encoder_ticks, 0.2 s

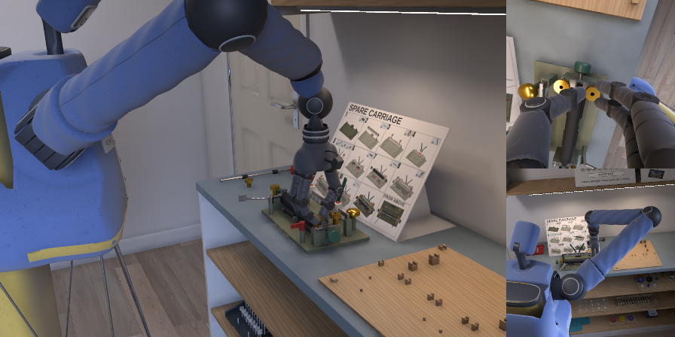R joints 129 45 -126 124 -69 18 -37, 637 -263 94, 0 1 -100, -94 -34 -1, 13, tips 0 -19 176, 15 17 177, -15 17 178. Torso joints 589. Base. Camera 323 -1454 597, 13 94 -30, 99 -15 -5
3515,2561,610,3454,1262,2252,1628,13,0,-19,176,15,17,177,-15,17,178,589,0,0,2048

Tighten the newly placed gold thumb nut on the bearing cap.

3504,2569,627,3452,1246,2247,1902,0,0,-10,172,15,12,175,-15,9,175,589,0,0,2048
